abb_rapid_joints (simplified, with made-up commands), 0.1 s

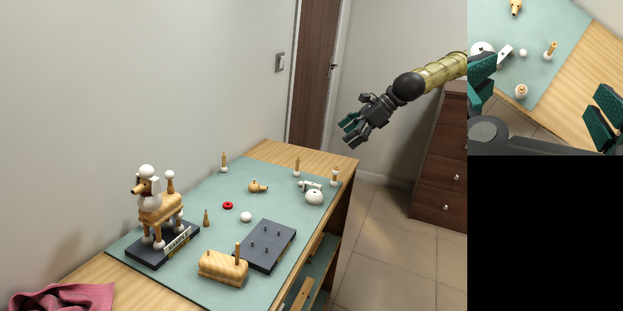R joints 107 55 76 132 60 60 59, 681 -110 186, 61 28 -75, 46 -89 4, 112. Torso joints 576. Camera 385 875 549, 55 -72 -42, -79 -61 2
MoveAbsJ [106.5,54.8,76.0,132.0,59.9,60.0,59.5], v10, fine, tool0;
g_MoveTo 111.9;
Set_torso [576.1];

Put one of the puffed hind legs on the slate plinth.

MoveAbsJ [105.2,53.9,77.9,131.5,66.2,62.6,56.3], v150, fine, tool0;
g_MoveTo 112.0;
